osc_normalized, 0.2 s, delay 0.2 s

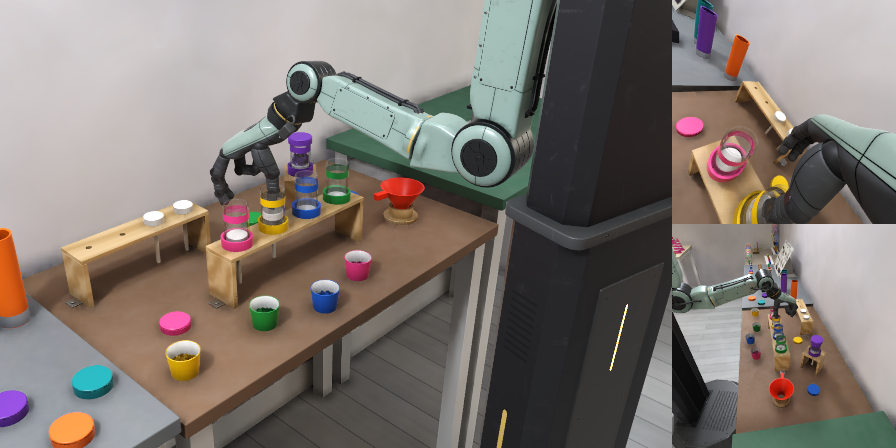R 482 221 161, -1 0 -100, 77 64 -1, 71, tips 20 11 149, 31 100 150, 8 101 150, -13 48 80. Camera -603 738 733, 74 -49 -47, -54 -84 2

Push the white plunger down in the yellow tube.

[0.003, 0.004, -0.031, 0.000, 0.000, 0.000, -0.20, 0.000, 0.000, 0.000, 0.000, 0.000, 0.000, 0.000, 0.000, 0.000, 0.000, 0.000, 0.000]
